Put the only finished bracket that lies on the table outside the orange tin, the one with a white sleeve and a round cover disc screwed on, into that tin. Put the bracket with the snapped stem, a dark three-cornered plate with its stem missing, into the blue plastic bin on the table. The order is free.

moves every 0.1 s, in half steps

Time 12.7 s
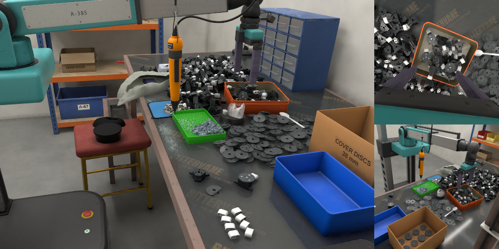C526 R554592533500600500527500404128e530524527

hold
R500496500
R500486500e500486500
R500472500e500472500
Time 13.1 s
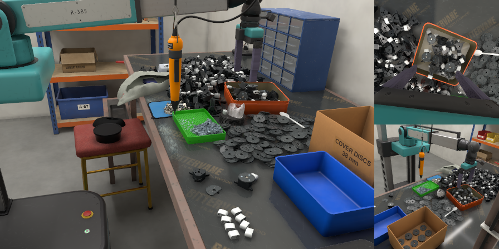C526 R554590533500600500527500404128e530523527

R500460500e500460500
R500450500e502452499
R500444500e500446500
R500454500e500454500
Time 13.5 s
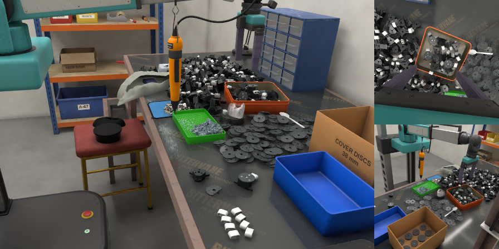C526 R554579533500600500527500404128e530512527

R500458500e500458500
R500458500e500458500
R500458500e500458500
R500456500e502456500
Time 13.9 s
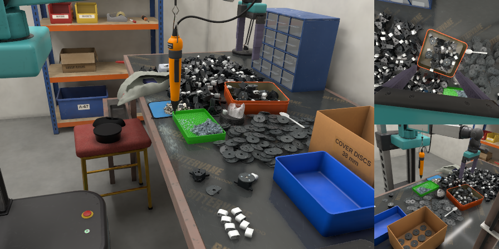C526 R554570533500600500527500404128e530503527

R500454500e500454500
R500452500e502454500
R500456500e502456500
R500460500e500460500
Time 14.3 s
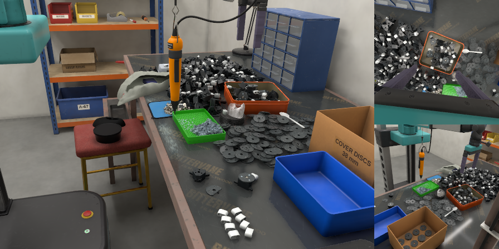C526 R554560533500600500527500404128e530493527

R500468500e500468500
R500480500e500478500
hold
hold
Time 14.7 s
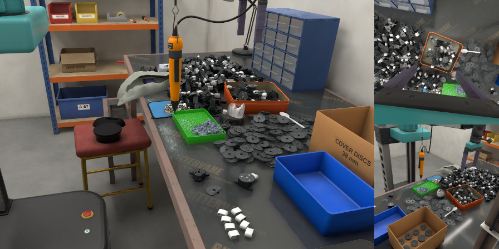C526 R554557533500600500527500404128e530488527

hold
hold
hold
R479506493500504502460
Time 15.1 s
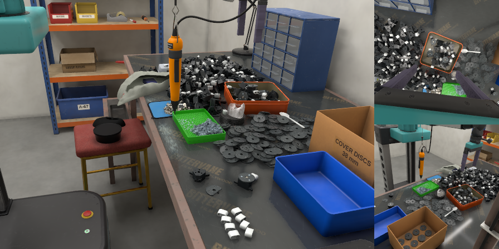C526 R554557533500600500527500404128e530489527

R454518484499506504460
R428530476499510506460
R411536469498514508500
R399542466498516510460
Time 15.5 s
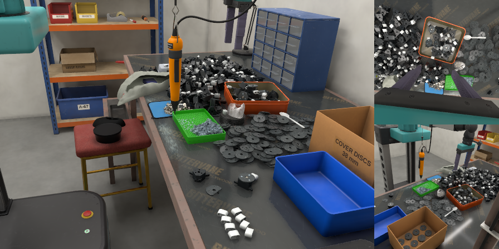C526 R538564528495600499518500402090e519494523

R397544466495514511460
R397542466495514511470
R397542468495516511500
R397540466497516512500
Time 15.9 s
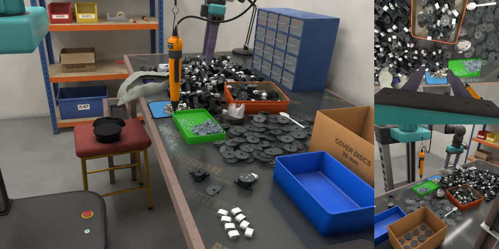C526 R516573521488599497507498400062e502502518

R397540466495514513500
R397542466495514513500
R397544466495514513500
R398544464494514515500
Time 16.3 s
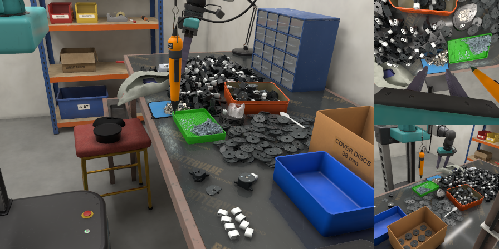C526 R493582513479598495497494400058e486511512

R400548464494514517500
R402552465493514519500
R404556463493514521500
R408558462492514523500
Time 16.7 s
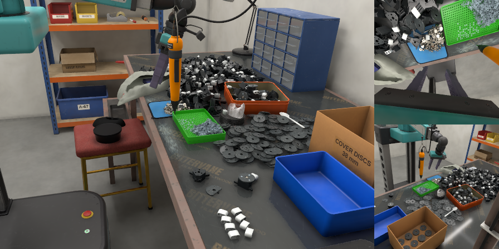C526 R472594505465593494487488402058e474522506

R410560463492514525500
R410562463492512525500
R411564461494512525500
R413562460496512524500
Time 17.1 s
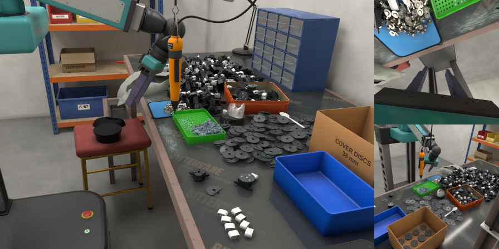C526 R453608497448585493480481404058e467538500

R413562460498510524500
R413560460498508522500
R414560458501508521500
R418556450506510518500
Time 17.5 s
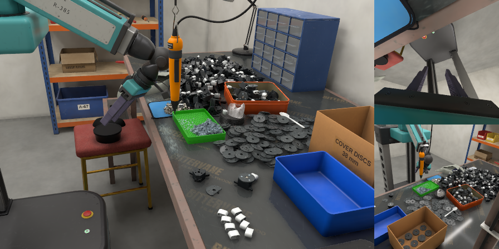C526 R436620489436576497478478405058e459554490

R430550443511512515500
R468528432516512504500
R509504422519510490500
R547486419517506482500
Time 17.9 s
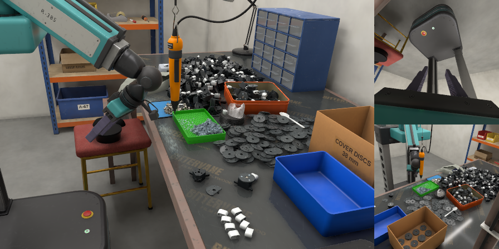C526 R429626473435575514469490405058e454561470

R573474422510504476500
R587468425505500472500
R588464427501498471500
R590460428499498473500
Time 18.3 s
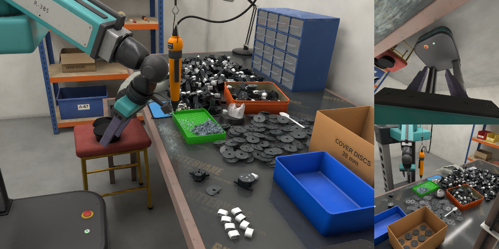C526 R447619457450585518467500406058e459550454

R590458428497498472500
R590456430494498474500
R589452432494498474500
R589452432492498473500
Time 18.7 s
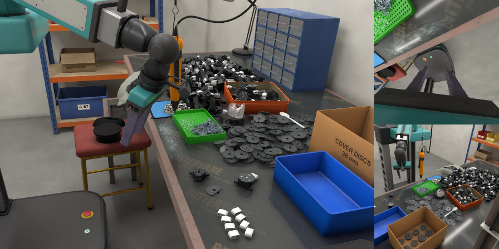C526 R466609442467593515468504405058e466538443

R589452434492496475500
R589452434491496477500
R591454434491496479500
R589458432492498482500
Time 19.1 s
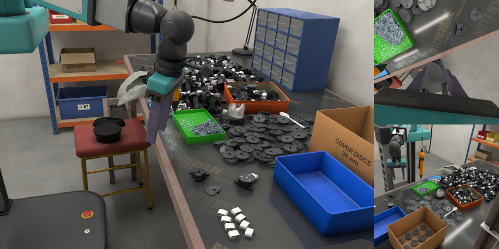C526 R485599428482598509471503404058e474527434

R589462432492498482500
R591468432492496482500
R591474432492496483500
R585500433491498485500
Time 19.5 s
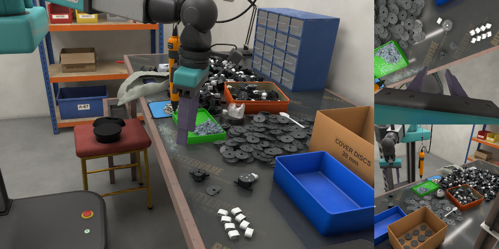C526 R504593413494600503474501404058e485520424

R577532441493498486500
R553556460494498490500
R525564482
R507552496499500498500
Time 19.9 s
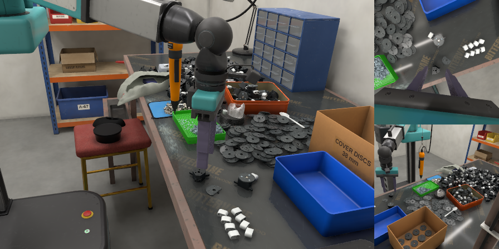C526 R513603406499600500475500403058e492529418

R502532499
R500516500
hold
hold
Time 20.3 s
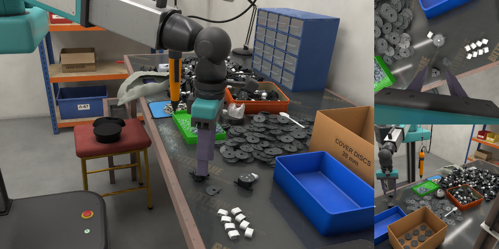C526 R514608406500600500475500403058e492533418

hold
R487512503
R474526504
R479536503
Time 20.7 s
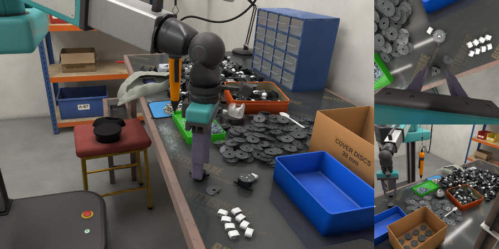C526 R510611407500600500475500403058e490535418

R491536502
R500522500
hold
R500500500
R500500500500500500460
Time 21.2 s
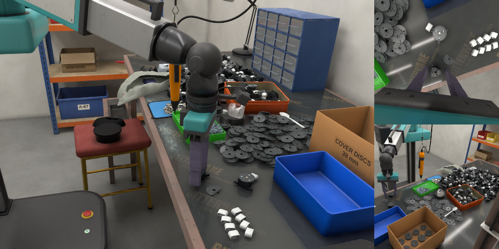C526 R510615407500600500475500403058e489539418

R500500500500500500460
R500500500500500500460
R500500500500500500460
R500500500500500500467
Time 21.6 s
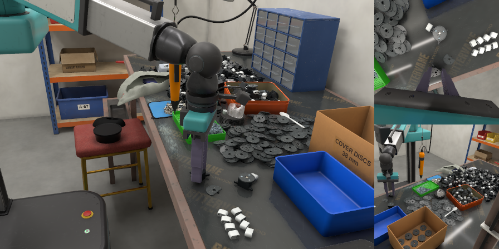C526 R510615407500600500475500403031e489539418

hold
hold
hold
R502478500
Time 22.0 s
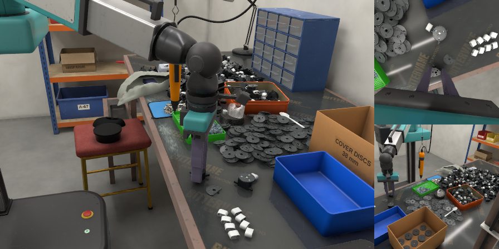C526 R510615407500600500475500403031e489539418

R508454500500498500500
R521434497500488500500
R537430493500476500500
R554442491500466500500
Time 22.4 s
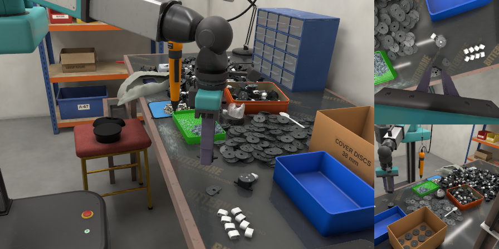C526 R516601406500600500487500401031e493528418

R564460491500462500500
R571476489500462500500
R573486488500462500500
R573490488500462498500
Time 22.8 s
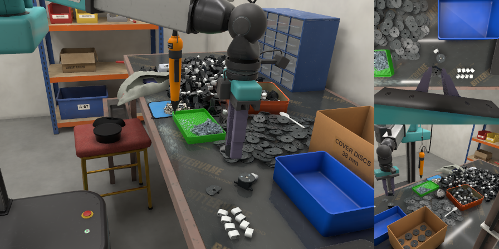C526 R531596403499600500516500401031e507523415

R573494488500462498500
R573498488500462498500
R575500490498462500500
R575500490498462500500
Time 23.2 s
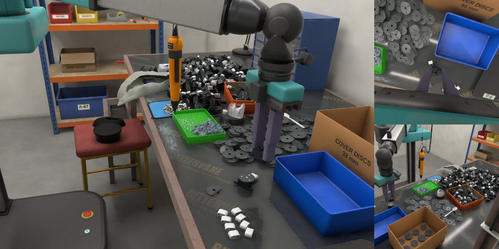C526 R547596401499600500543500410031e522523412

R573500488500462498500
R574500486500464498500
R573500488499464498500
R573498490497470495500
